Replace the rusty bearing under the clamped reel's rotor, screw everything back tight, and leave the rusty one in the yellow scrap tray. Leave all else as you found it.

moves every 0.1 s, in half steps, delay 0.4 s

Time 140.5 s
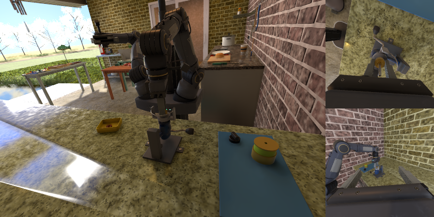C527 R420497465546509412412495453110e442499578 L488562364500600500478500402028e513487437

L501500502500622500500
L501500502500624500500
L501500502500620500500
L501500502500620500500e516504492
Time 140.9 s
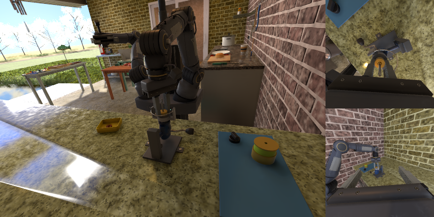C527 R420497465546509412412495453110e442499578 L489562364500600500410500457028e520487434

L501500502500624500500
L501500502500622500500
L501500502500622500500
L501500502500624500500
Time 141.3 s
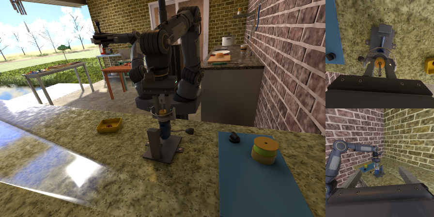C527 R420497465546509412412495453110e442499578 L489563364500600500409500542028e525487432

L500500500500620500500
L500500500500622500500
L500500500500622500500
L500500500500622500500
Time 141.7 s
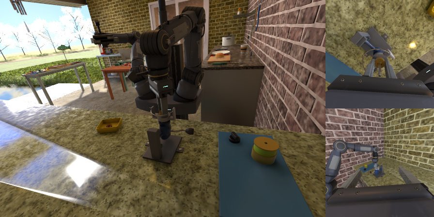C527 R420497465546509412412495453110e442500578 L489563364500600500478500598028e529489429

L500500500498624501500
L498500501498622501500
L499500503500620500500
L499500503500608500500
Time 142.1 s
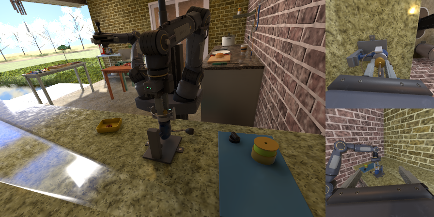C527 R420497465546509412412495453110e442500578 L489563364500600500562500579028e533490426

L499500503500590500500
L501500502500554500500
hold
hold
